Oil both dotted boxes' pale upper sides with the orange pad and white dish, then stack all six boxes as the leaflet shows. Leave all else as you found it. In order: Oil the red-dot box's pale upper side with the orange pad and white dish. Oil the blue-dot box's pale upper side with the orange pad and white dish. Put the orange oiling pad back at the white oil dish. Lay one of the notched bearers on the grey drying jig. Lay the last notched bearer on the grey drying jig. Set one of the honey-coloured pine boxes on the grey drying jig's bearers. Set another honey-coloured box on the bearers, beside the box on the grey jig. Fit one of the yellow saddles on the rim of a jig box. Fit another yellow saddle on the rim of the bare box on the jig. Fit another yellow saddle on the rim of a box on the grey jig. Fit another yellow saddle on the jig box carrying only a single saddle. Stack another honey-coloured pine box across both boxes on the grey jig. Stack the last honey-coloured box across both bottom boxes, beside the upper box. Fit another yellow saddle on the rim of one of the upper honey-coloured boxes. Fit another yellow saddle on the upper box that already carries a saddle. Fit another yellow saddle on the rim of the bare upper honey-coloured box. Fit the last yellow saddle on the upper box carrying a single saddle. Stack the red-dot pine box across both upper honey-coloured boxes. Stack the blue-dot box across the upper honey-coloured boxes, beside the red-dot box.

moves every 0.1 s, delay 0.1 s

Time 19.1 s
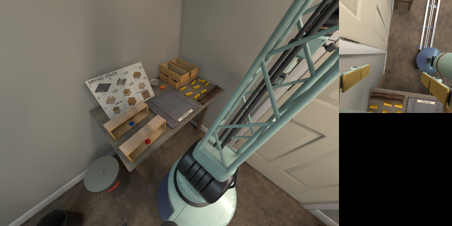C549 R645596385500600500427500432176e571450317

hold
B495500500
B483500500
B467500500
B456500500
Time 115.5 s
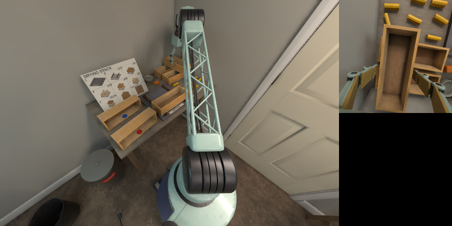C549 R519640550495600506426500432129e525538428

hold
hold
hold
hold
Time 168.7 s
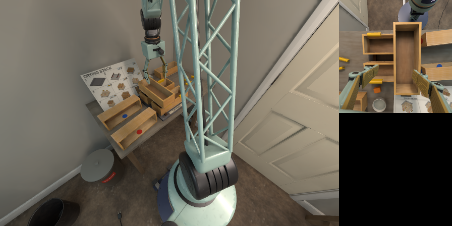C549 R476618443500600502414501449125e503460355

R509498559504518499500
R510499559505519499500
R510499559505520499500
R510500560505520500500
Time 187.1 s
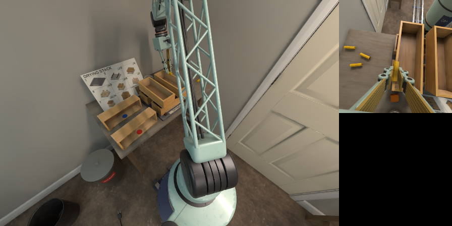C549 R496624473519596479427499432017e502486390

hold
R500500500500500500515
hold
hold
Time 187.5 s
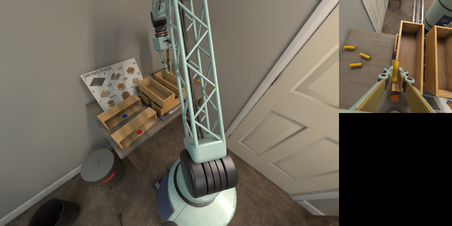C549 R496624473519596479427499432017e502486390

hold
hold
hold
R499493501
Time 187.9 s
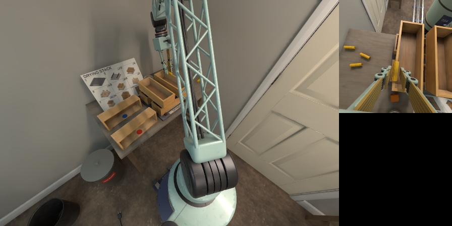C549 R496624473519596479427499432032e502486390

R499485503
R503480506500497501500
R512481508500493502503
R526485512501488503500
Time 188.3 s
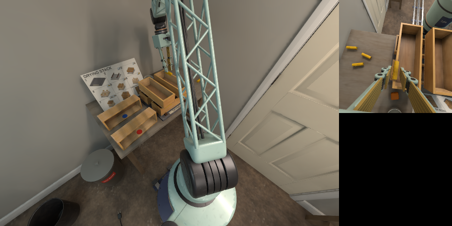C549 R497618475518596480429499430032e504484388

R537489516501485504500
R543494518501482504500
R542497518501481504500
R539499516501481504500
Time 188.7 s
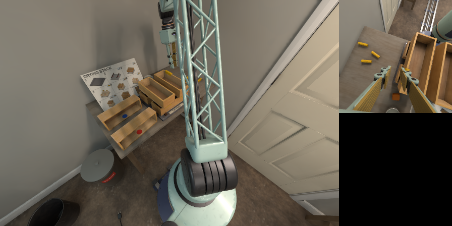C549 R510614480517597484444496417035e511483388

R539501516502481504500
R538504516502482503500
R536507516502482503500
R533515515502481503500
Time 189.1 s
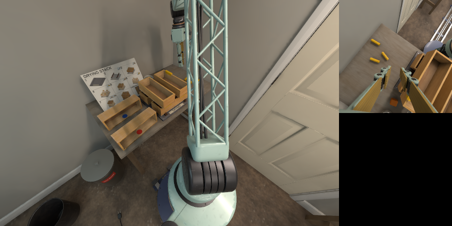C549 R526614487514598489468494405035e520483389

R531520513502481504500
R527525511502481504500
R523531510502482504500
R518536508502482504500
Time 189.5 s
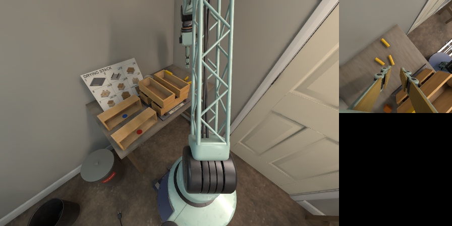C549 R539622493510599494496494400035e529486392

R515538506502481504500
R511541504502481504500
R509543503502482504500
R505543502502484504500
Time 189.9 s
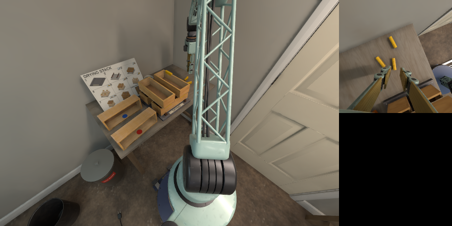C549 R546640495504600497526496404035e536494399

R503539502502486503500
R501529501502490502500
R500519500502494501500
R500507500501497501500
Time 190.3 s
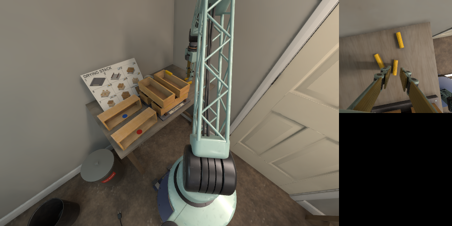C549 R548654496501600499542499409035e538498403

R500501500
hold
hold
hold
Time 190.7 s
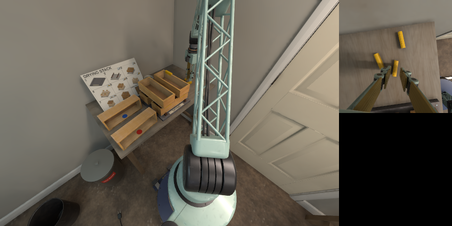C549 R548656496500600499545500411035e539499404

hold
R500506500
R500514500
R500522500
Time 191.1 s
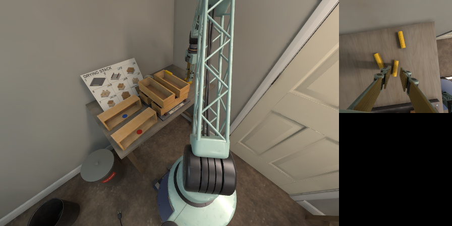C549 R548657496500600500545500411035e539500405

R499525500
R500521500
R500514500
R500506499
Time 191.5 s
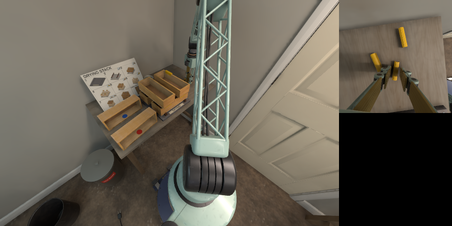C549 R548666496500600499545499411035e539505408

hold
R500500500
R500500501501500500477
hold
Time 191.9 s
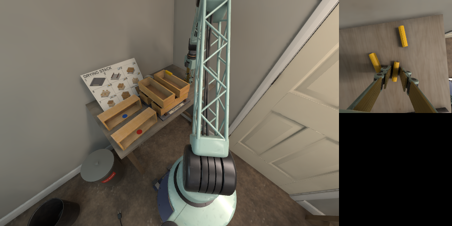C549 R548667496500600500545500411035e539505408

hold
hold
hold
hold
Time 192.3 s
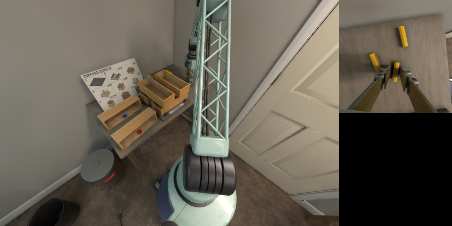C549 R548667496500600500545500411035e539505408

hold
hold
hold
hold
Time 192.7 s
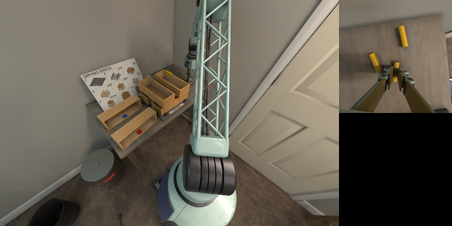C549 R548667496500600500545500411017e539505408

R500500500500500500493
hold
hold
hold
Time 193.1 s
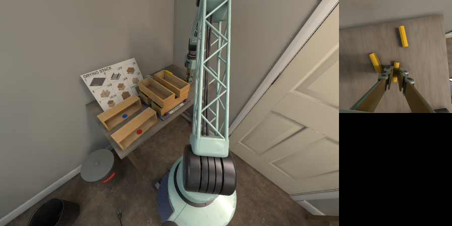C549 R548667496500600500545500411017e539505408

R500500500500500500504
hold
hold
R500492500500501500500
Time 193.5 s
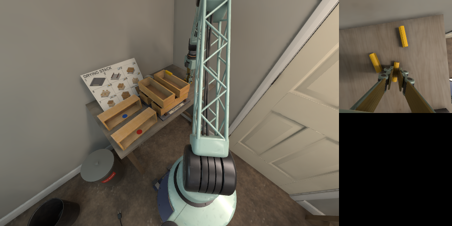C549 R548667496500600500545500411017e539505408

R500481499500503500500
R500465498500509500500
R499454498499514500500
R498448496499518500500
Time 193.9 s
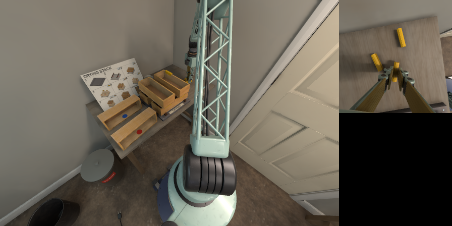C549 R548658496500600501537501407017e539497402

R497450494499519500500
R496453490499520500500
R495456487499520500500
R493459483499519500500
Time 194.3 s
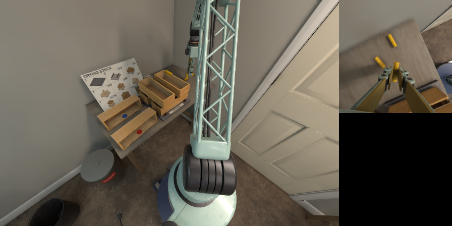C549 R546637493500600501510501400017e537486392

R491462480499519500500
R489467474498519500500
R488473470498520501500
R486480465498520501500
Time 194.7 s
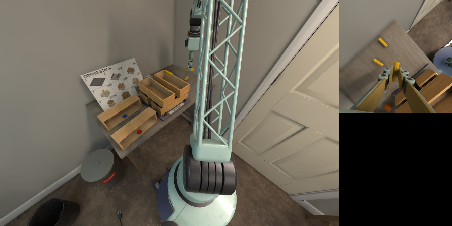C549 R543623485501600501485501401017e535478383

R484487462499519500500
R482494459498519500500
R482497457498520500500
R482500456498520501500
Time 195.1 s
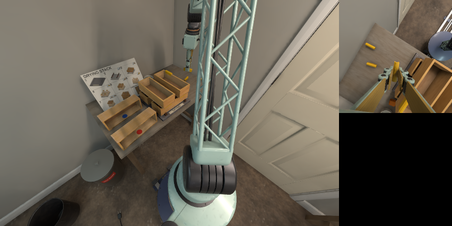C549 R536617470501600502458502409017e531467370

R481501455498519501500
R482503456498517501500
R484504460498515501500
R489505471498510501500
